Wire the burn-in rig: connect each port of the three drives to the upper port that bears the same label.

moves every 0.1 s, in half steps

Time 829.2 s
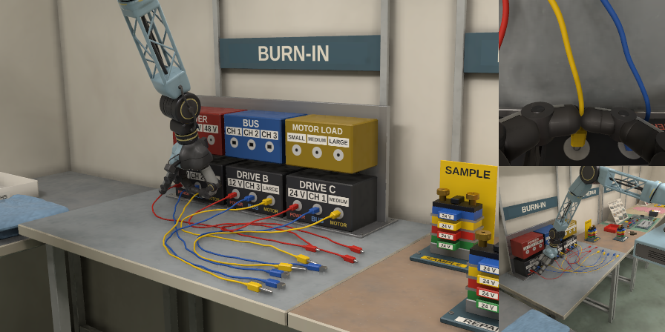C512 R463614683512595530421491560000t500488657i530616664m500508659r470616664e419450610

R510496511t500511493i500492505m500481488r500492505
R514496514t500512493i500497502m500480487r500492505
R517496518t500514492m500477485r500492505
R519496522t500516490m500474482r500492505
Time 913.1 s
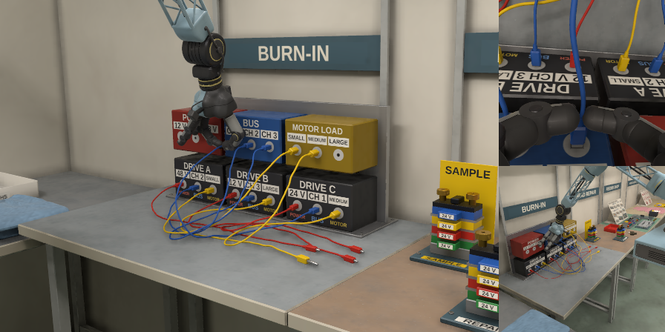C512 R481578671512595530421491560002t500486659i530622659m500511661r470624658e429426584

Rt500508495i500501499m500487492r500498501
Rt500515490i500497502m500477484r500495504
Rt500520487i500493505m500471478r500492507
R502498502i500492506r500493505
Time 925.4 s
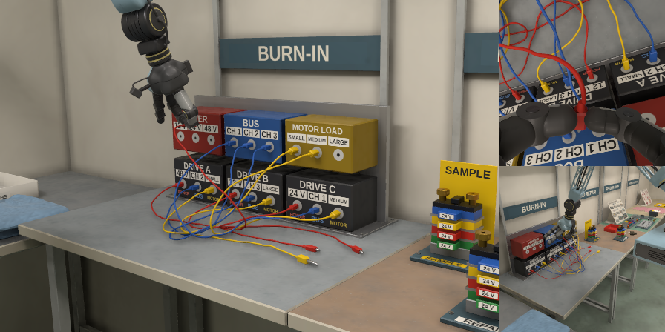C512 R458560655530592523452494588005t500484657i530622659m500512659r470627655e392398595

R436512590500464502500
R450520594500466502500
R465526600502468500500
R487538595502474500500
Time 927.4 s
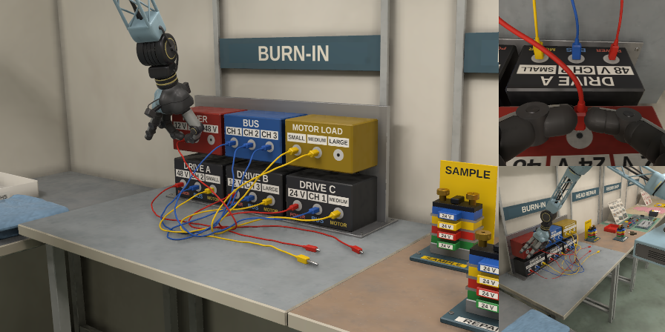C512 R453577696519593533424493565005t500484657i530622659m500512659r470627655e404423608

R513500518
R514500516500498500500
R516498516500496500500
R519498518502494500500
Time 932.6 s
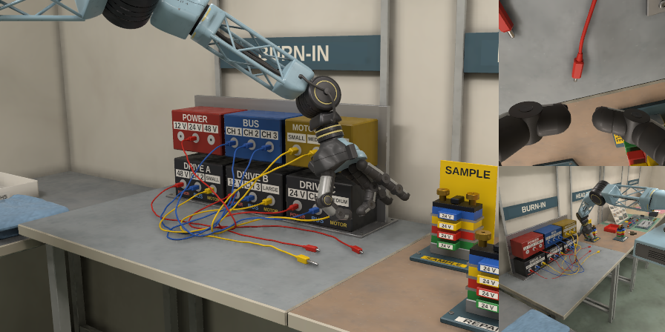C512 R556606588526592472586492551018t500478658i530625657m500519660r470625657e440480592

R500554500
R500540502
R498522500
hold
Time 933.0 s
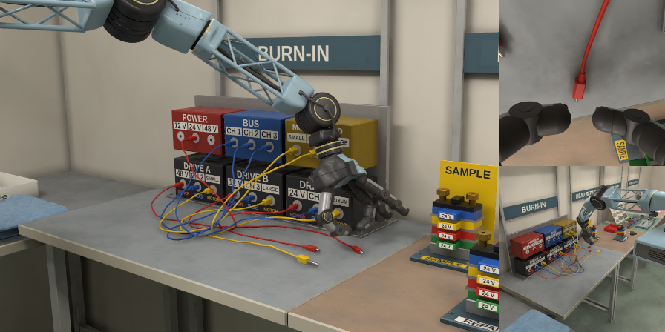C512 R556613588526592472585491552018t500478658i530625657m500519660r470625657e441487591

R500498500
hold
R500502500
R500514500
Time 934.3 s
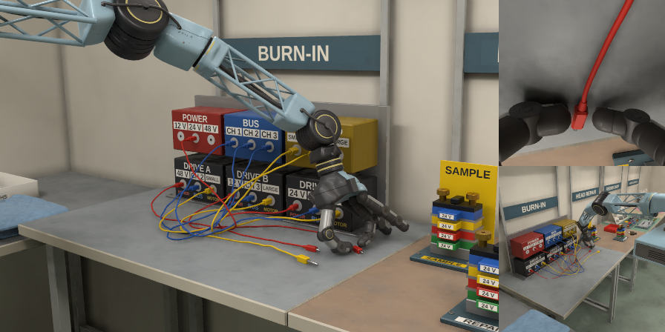C512 R556623588527592473584491553018t500478657i530625657m500519660r470625657e442497588

Rt500504501m500495500
Rm500495500
Rt500504500m500495500
Rt500504500m500495500
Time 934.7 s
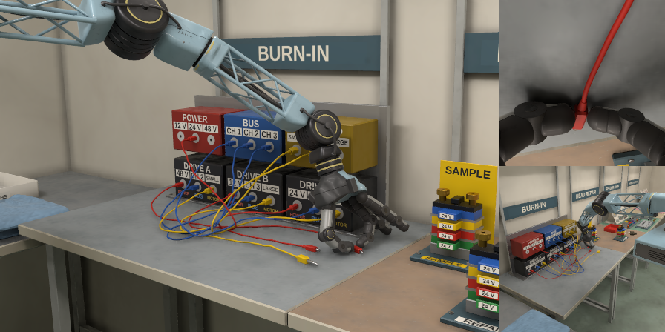C512 R556623588527592473584491553010t500482658i530625657m500515660r470625657e442497588

Rt500501499i500499501m500495497r500499501
Rt500508495i500494505m500484490r500495504
Rt500514490i500493506m500475482r500493506
Rt500515491i500493506m500476484r500493506
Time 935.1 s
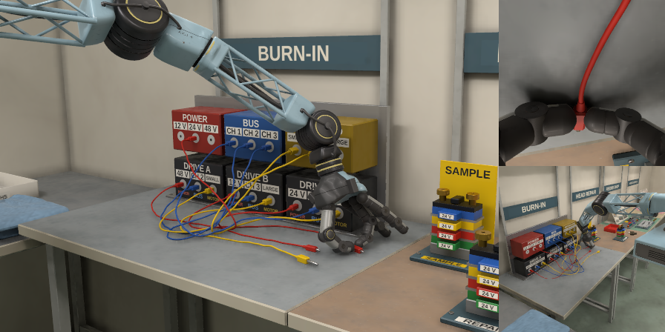C512 R556623588527592473584491553006t500483657i530621660m500512659r470621660e442497588

Rt500512493i500492506m500481489r500492506
Rt500508495i500492506m500486492r500492506
Ri500492506r500492506
R498502498t500510494i500492506m500484490r500492505
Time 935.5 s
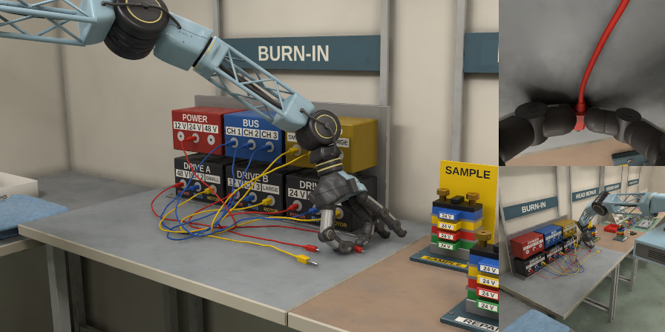C512 R556623588527592473584491553006t500483657i530616664m500512659r470612667e442496588

Rt500511493i500507494m500482489r500508494
Ri500513488r500514489
Ri500514487r500515488
Rr500509492
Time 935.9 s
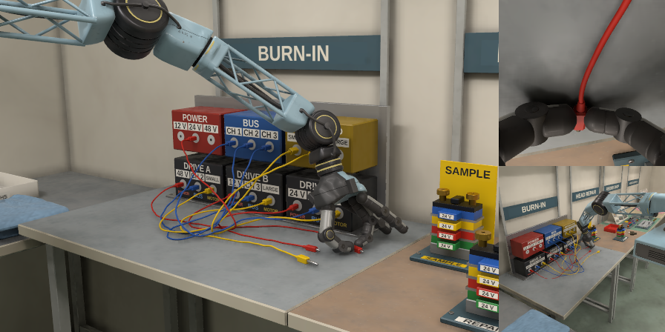C512 R556623588527592473584491553006t500483657i530626655m500512659r470621660e442496588

Ri500501499
Ri500497503
Ri500496504
hold
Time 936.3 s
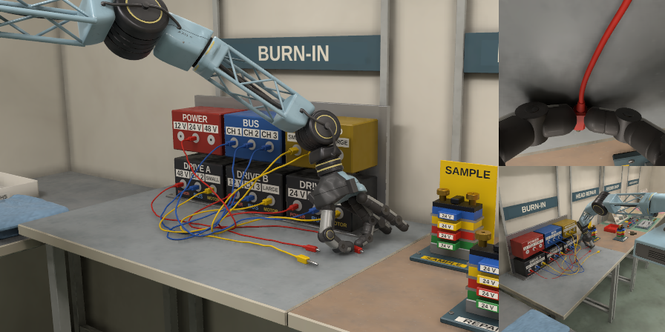C512 R556623588527592473584491553006t500483657i530627655m500512659r470626656e442496588

hold
hold
R500480500
R500456500
R500424502
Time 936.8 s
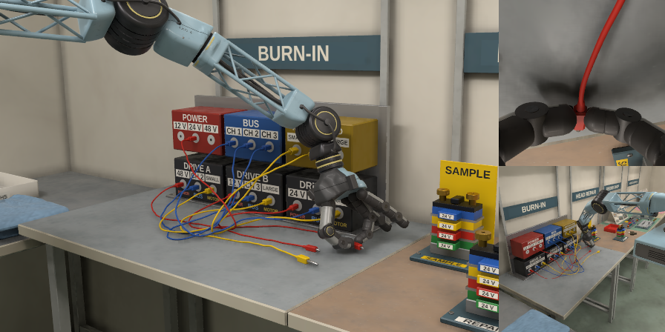C512 R556619588527592473584491554005t500483657i530625656m500512659r470626656e441492589

R498408498
R493394495
R482392488500498502500e477392521
R467390482500496502500
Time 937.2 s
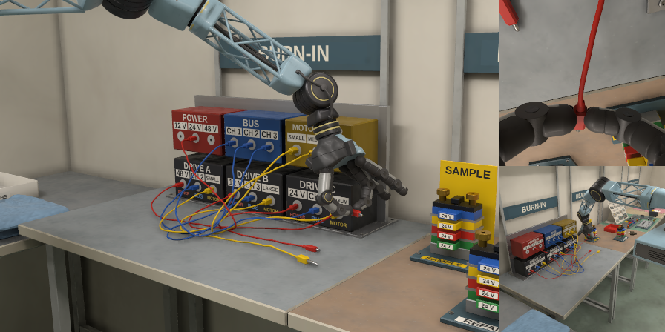C512 R555599587528592474583491554005t500483657i530625656m500512659r470626656e439472594

R456394476498496502500
R450398473498494500500
R444402473498492500500
R434408487498488502500
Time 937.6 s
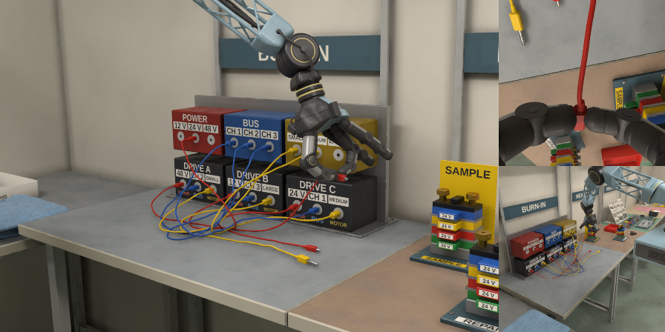C512 R546580582529592475581490558005t500483657i530625656m500512659r470626656e430446596

R422418503498482502500
R412434522498474502500
R407448539500470502500
R404462552498466502500
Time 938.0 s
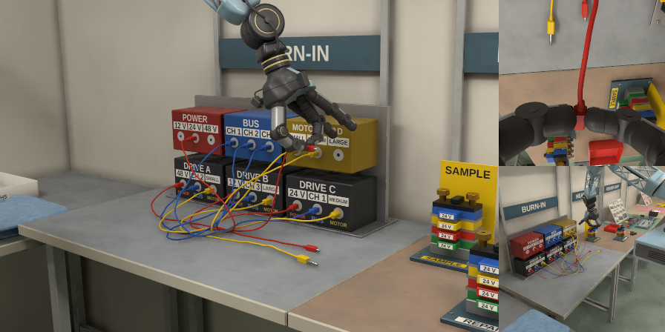C512 R528563586533592480569491572005t500483657i530625656m500512659r470626656e418423596

R405474560498464502500
R406482566498464502500
R409488569500464502500
R411494571500464502500
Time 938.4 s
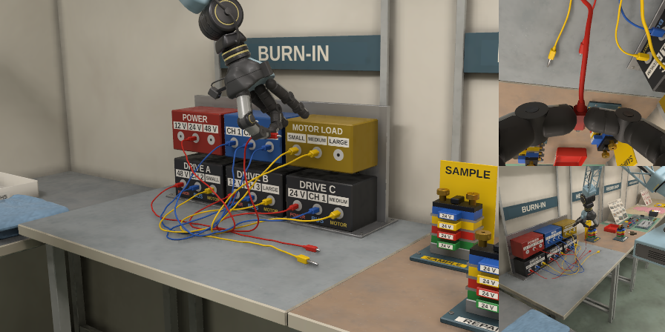C512 R508559599537592489548491587005t500483657i530625656m500512659r470626656e405409596

R413498575500462502500
R414500577498462502500
R416502578498462502500
R418502578500462500500
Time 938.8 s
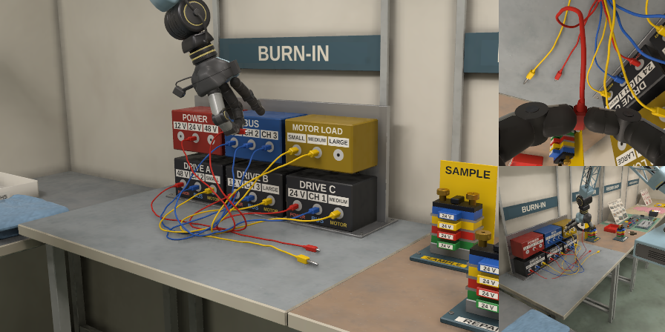C512 R490559614538593498523493597005t500483657i530625656m500512659r470626656e397402596

R420504582500462502500
R422504581500462502500
R425506585500462502500
R427508587500464500500
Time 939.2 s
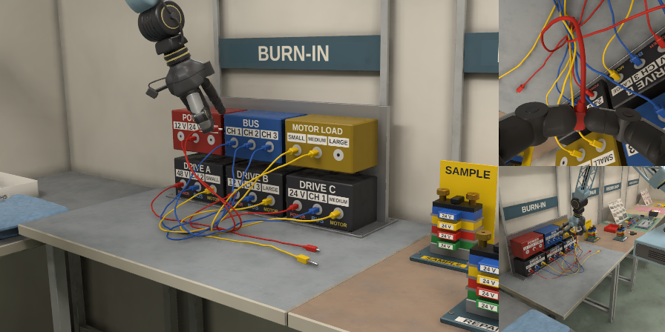C512 R474560632536593508496493600005t500483657i530625656m500512659r470626656e391399597

R430508591500464500500
R434510592500464502500
R438512593500464502500
R443514595502464502500
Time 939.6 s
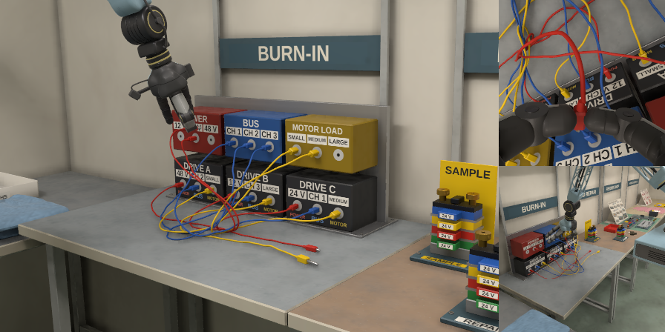C512 R460562651533593517470493595005t500483657i530625656m500512659r470626656e387400601

R443516599502464500500
R449516600500464500500
R452518602500464500500e507528523
R455518601500466502500e511532523
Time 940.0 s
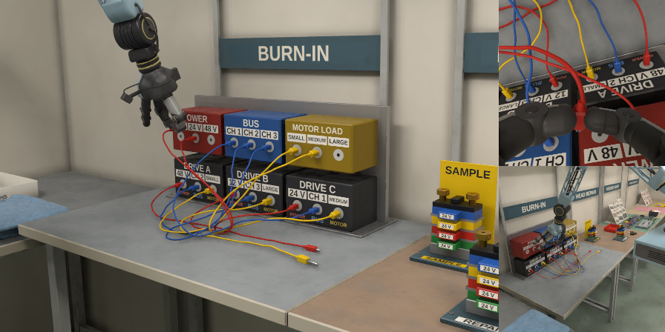C512 R449565672528593524447494584005t500483657i530625656m500512659r470626656e387405605

R455522601502468502500e517538524
R461524598502468500500
R468526591502472500500
R478526578500476500500
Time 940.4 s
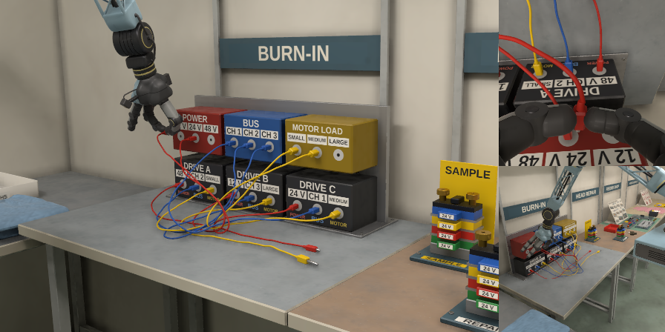C512 R440570692521593530429494570005t500483657i530625656m500512659r470626656e390413611

R486526562500482502500
R494524545502488502500
R502522530502494500500
R504514516
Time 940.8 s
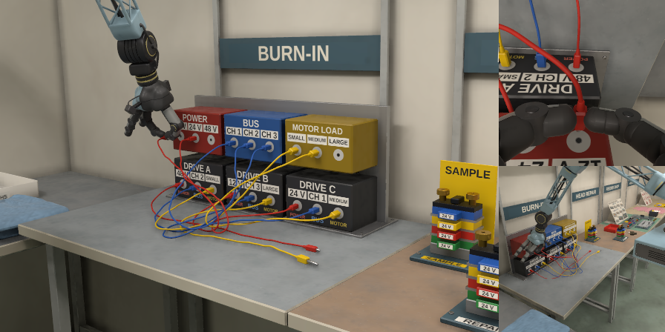C512 R439576703518593531423494563005t500483657i530625656m500512659r470626656e394421614

hold
hold
hold
hold
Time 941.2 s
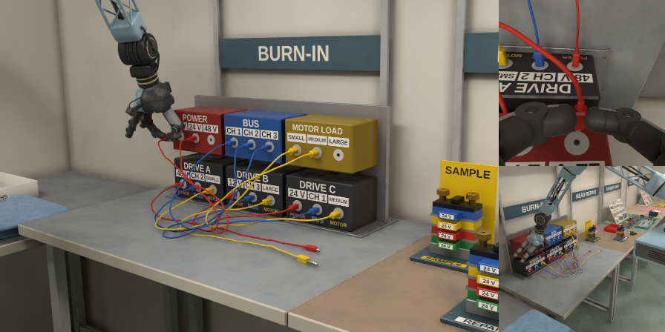C512 R439576703518593532423493563005t500483657i530625656m500512659r470626656e394422615

R505500507
R512500512
R516500516502502500500
R514500516
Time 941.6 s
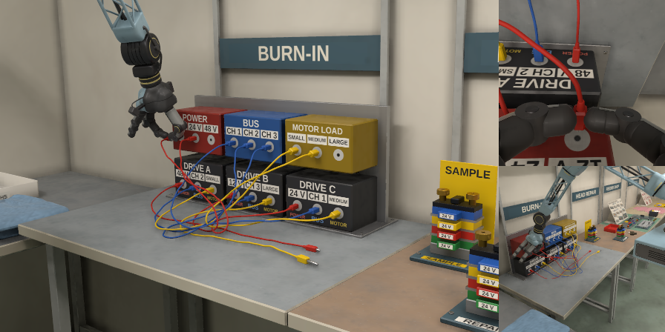C512 R441577705518593532423493564005t500483657i530625656m500512659r470626656e395424615

R515498518
R515498518
R514500516
R514500516
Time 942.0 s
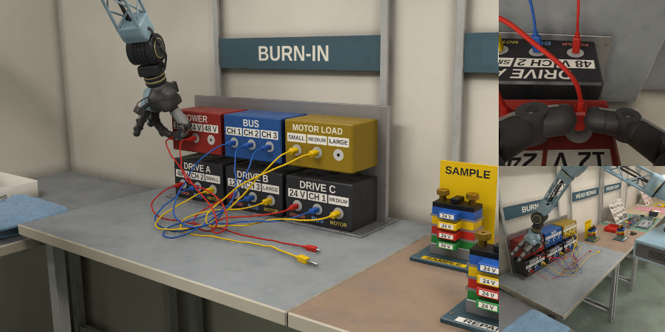C512 R444577709518593532423493564005t500483657i530625656m500512659r470626656e397426616

R517498518
R517500522
R512502516
hold
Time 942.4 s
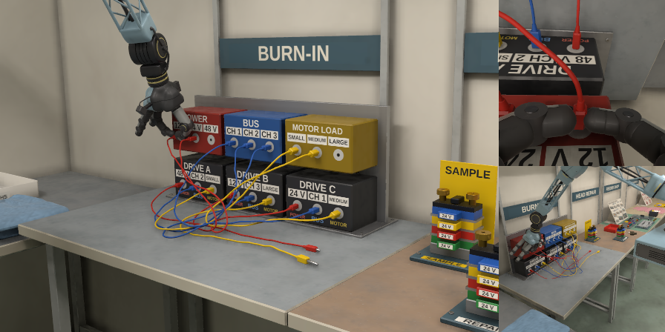C512 R445577710518593532423493564006t500483656i530625656m500512658r470626656e397428616

hold
R505500507t500506497m500490495
R500500502t500500501m500499500
R500500502t500499500m500501500
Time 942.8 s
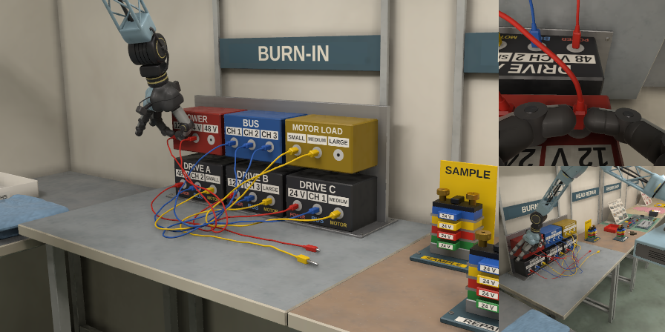C512 R445576710519593533423493564006t500482656i530625656m500512658r470626656e397428616

R500498500
R501484490498502502500t500499500
R500468472498506502500t500499500m500501500
R506458445500512500500t500497500m500503500
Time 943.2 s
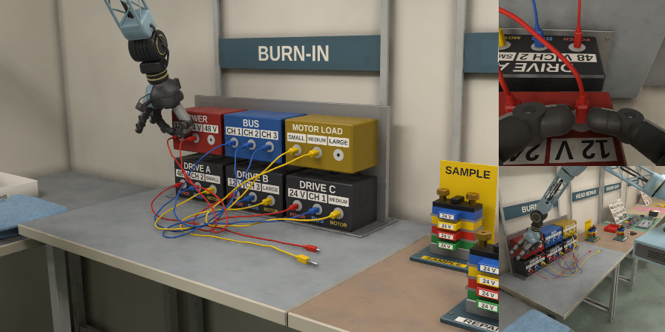C512 R445573708519593532425493565010t500481656i530625656m500514659r470626656e397424615

R515462419500518500500m500504500
R525472402498522502500t500498501m500504501r500499501
R533482392498526502500m500503501
R537490390498528502500t500499501i500499501m500502501
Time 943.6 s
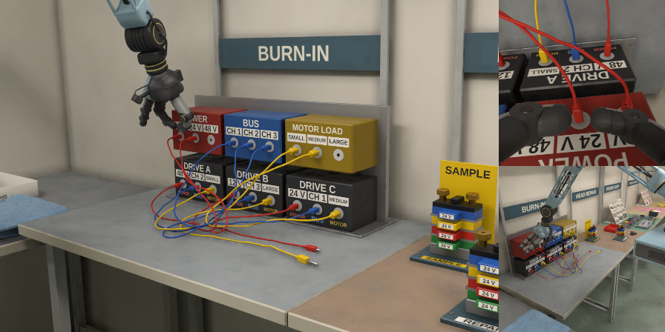C512 R450567689523593529435492576016t500479657i530625656m500518659r470625656e394412607

R537494388498530500500
R541496391498530500500
R544500393498530502500m500501500
R550500394498530502500
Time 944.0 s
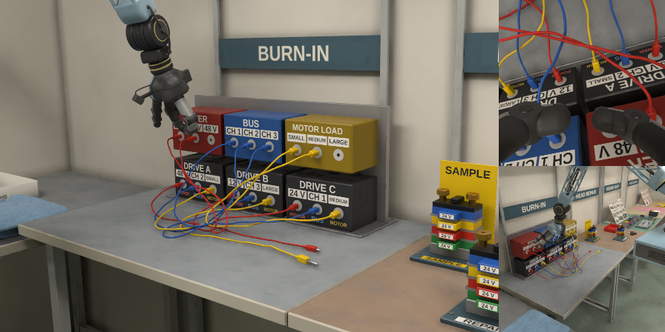C512 R458566667528593523453492588018t500478657i530625657m500519660r470625657e395406602

R556502395498530502500
R561500401498532502500
R565500404498534500500
R570500407498532500500
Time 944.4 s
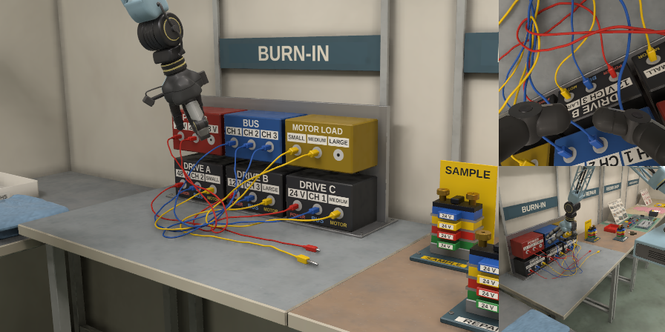C512 R471566646531594516474492596018t500478658i530625657m500520660r470625657e399404596

R572500409500532502500
R579498412500534502500e530508482
R583500414498534502500
R584500422498532500500
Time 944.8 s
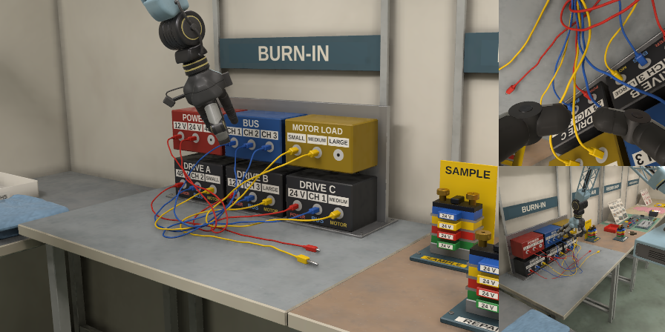C512 R487566627532594509498492600018t500478658i530625657m500520660r470625657e405405592

R586500423500532500500
R588500423500534500500
R590500421500534502500
R589502427500532500500
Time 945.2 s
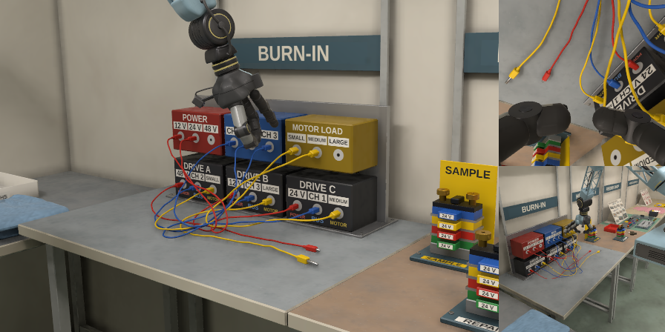C512 R505566611533595501522492597018t500478658i530625657m500520660r470625657e414410588

R591504425500532500500
R591510427502534500500
R589518431502532500500
R575548447500526500500
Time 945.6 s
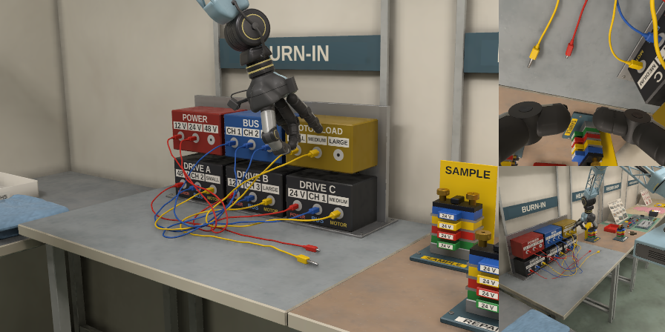C512 R521568598531595495542491591018t500478658i530625657m500520660r470625657e424418584

R556578468500518500500
R530604486
R512614496500502498500e533588520
R500614500
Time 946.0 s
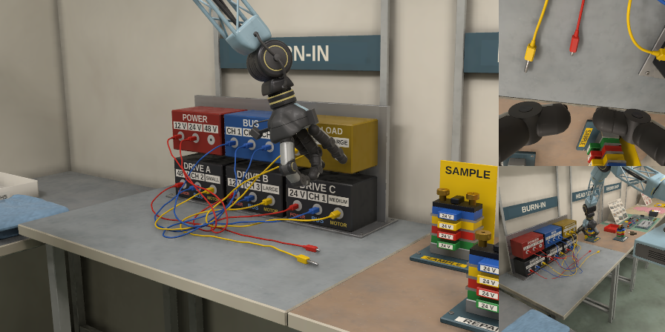C512 R532588591530595491552492585018t500478658i530625657m500520660r470625657e433436586

R497606505
R498592502
R498578500
R500558500
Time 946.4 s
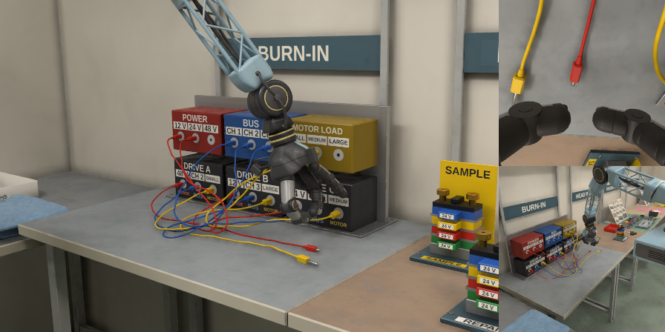C512 R531607591530595491551492585018t500478658i530625657m500520660r470625657e438451588

R498544502
R498524500
hold
hold
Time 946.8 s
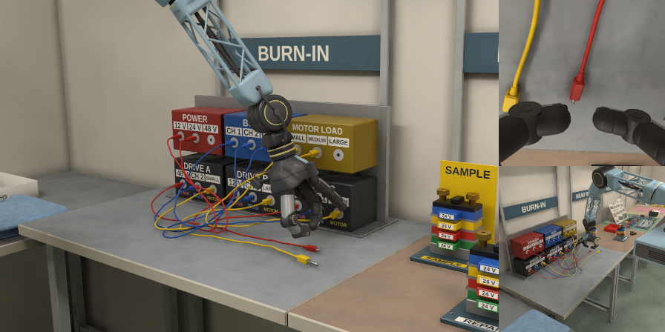C512 R531613592531595491551491586018t500478658i530625657m500520660r470625657e439456589

hold
R500514500500504500500
R498528502500506500500
R496538503
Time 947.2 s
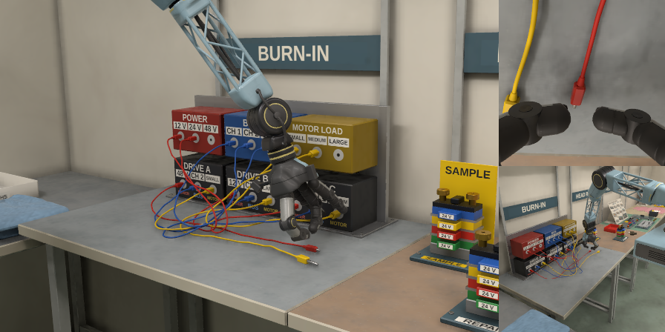C512 R531615592530595491553491585018t500478658i530625657m500520660r470625657e439459590

R498536502500502500500
R500532498500502500500
R500524498
R500514500
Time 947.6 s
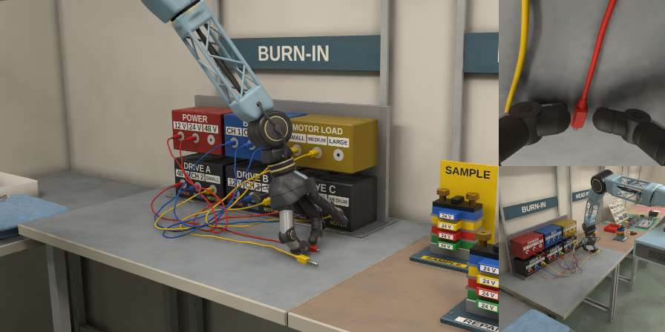C512 R531623592530595490554492584018t500478658i530625657m500520660r470625657e440465590

hold
hold
hold
Rt500503501m500497500
Rt500504501m500495500
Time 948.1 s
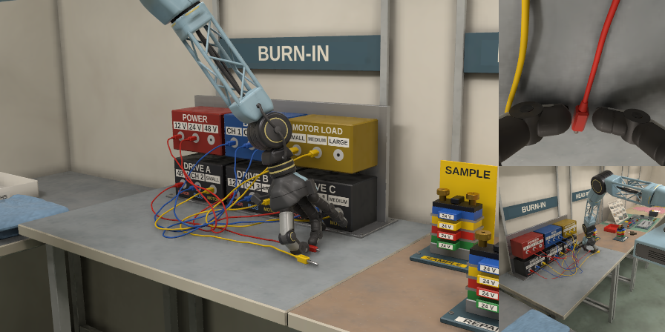C512 R531623592530595490554492584016t500479657i530625657m500518660r470625657e440465590

Rt500504501
Rt500503501m500495500
Rt500503501m500495500
Rt500501499i500499501m500495497r500499501
Rt500508495i500494505m500485490r500494505
